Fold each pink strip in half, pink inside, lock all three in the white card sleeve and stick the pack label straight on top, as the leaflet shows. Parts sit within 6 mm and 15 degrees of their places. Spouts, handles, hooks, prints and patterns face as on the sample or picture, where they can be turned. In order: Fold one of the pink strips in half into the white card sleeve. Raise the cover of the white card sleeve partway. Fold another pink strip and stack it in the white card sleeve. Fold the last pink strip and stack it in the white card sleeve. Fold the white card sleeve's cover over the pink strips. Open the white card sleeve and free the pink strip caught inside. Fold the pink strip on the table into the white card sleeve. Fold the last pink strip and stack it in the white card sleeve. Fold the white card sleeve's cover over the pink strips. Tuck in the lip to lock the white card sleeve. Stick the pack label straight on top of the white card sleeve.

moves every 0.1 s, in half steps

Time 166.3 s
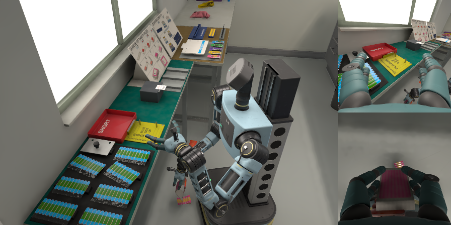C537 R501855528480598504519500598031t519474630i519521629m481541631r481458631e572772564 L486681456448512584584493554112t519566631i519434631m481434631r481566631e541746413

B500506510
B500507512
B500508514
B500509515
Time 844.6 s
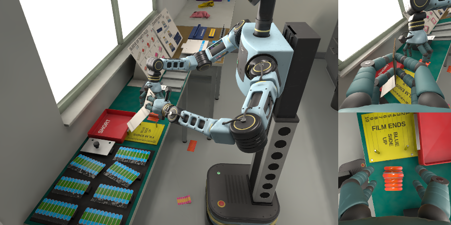C537 R470698529487594468407500537084t518450631i519550631m481550631r481450631e541662585 L474664492446521581580542542000t519506629i519495629m481496630r481507630e554628395

R502512494
R503526490
R502540486
R502548486
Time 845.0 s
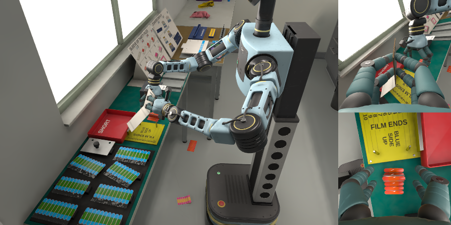C537 R470702527488594468407500537084t518450631i519550631m481550631r481450631e542663584 L474664492446521581580542542000t519506629i519495629m481496630r481507630e553628395

R501544490
R501532496
R502518501
R504508501
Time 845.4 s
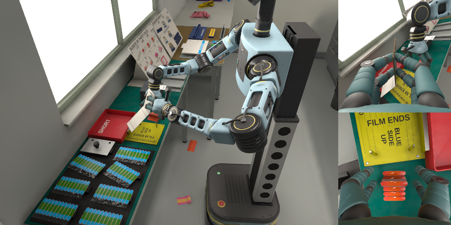C537 R470708526488594469407500537084t518450631i519550631m481550631r481450631e542664583 L474664492446521581580542542000t519506629i519495629m481496630r481507630e553628395

hold
hold
hold
Rt500496500i500504500m500494501r500506501
hold
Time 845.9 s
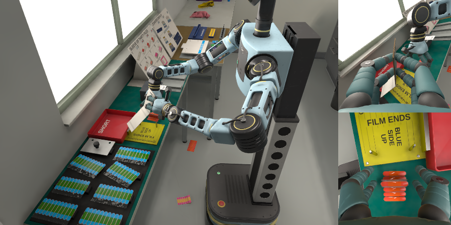C537 R470708526487594468407500537087t518449631i519551632m481548631r481452631e543664583 L474664492446521581580542542000t519506629i519495629m481496630r481507630e553628395

Rt500496500
Rm500494500r500506500
Rm500494500r500506500
Rm500494500r500506500
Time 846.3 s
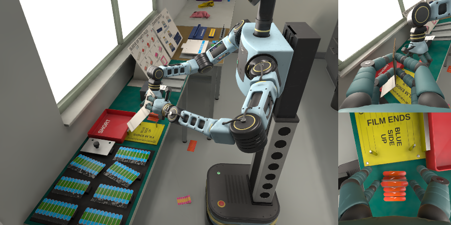C537 R470708526487594468407500537092t518446631i519554632m481541632r481459632e543664583 L474664492446521581580542542000t519506629i519495629m481496630r481507630e553628395

Rm500494500r500506500
Rm500494500r500506500
Rm500494500r500506500
hold
hold
